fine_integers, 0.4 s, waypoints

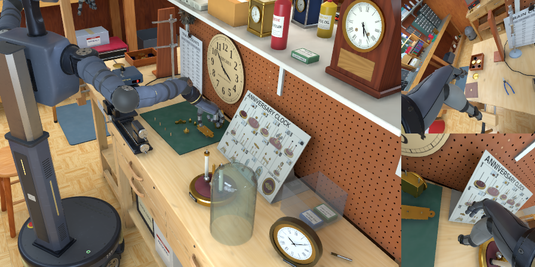R 296 -667 148, 1 -2 -100, 54 -84 2, 57, tips 15 11 125, 24 83 126, 6 83 125, -10 40 67, -22 39 60. L 540 175 456, 0 0 -100, -100 0 0, 96, tips 15 12 123, 21 -106 124, 4 -106 125, -13 -107 122, -28 -104 102. Base. Camera -1114 -1381 1111, 74 40 -54, 48 -88 0
29566,-66675,14795,29952,8815,10,5726,1508,1068,12457,2376,8333,12568,631,8255,12545,-978,4014,6650,-2155,3906,5994,54019,17546,45625,-22215,22213,-4,9600,1507,1200,12308,2107,-10565,12424,400,-10619,12530,-1252,-10690,12154,-2812,-10437,10222,0,0,0

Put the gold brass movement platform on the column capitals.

40813,-58788,9729,27090,15584,188,5722,1519,1039,12458,2455,8286,12529,628,8270,12546,-981,4014,6662,-2138,3908,6001,54055,17553,45629,-22217,22217,-3,9600,1507,1200,12309,2107,-10565,12424,400,-10619,12530,-1252,-10690,12154,-2812,-10437,10222,0,2,-3
